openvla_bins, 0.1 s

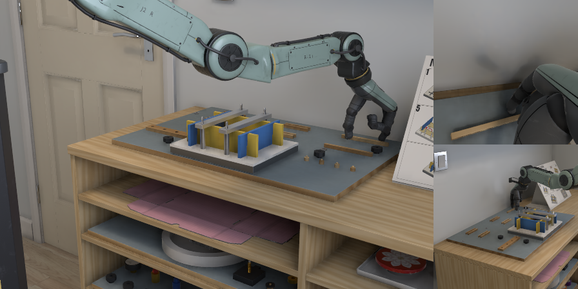R 387 -26 1566, -15 90 41, 98 7 20, 47, tips 20 12 147, 18 102 148, 8 52 89, -13 48 80. Base. Camera 495, 0 -95 -31

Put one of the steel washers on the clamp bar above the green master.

123 127 131 128 128 128 101 128 128 128 128 128 128 128 128 128 128 128 128 128 128 128
